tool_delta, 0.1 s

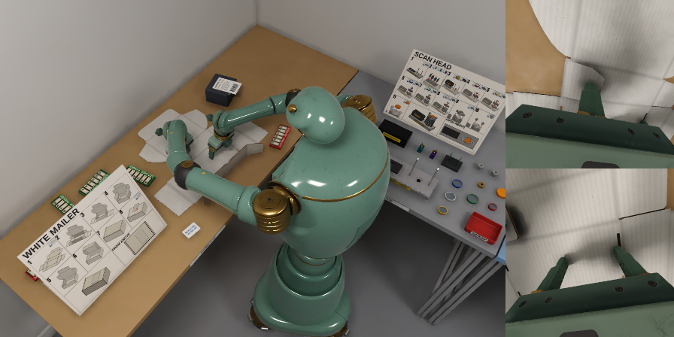R -138 1425 1145, -16 98 13, 62 0 78, 86. L -285 1411 1103, -1 98 21, 63 -16 76, 0. Base. Camera 2301, 0 81 59, 100 0 0

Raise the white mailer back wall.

R498500508500499499501 L499501508504500501500
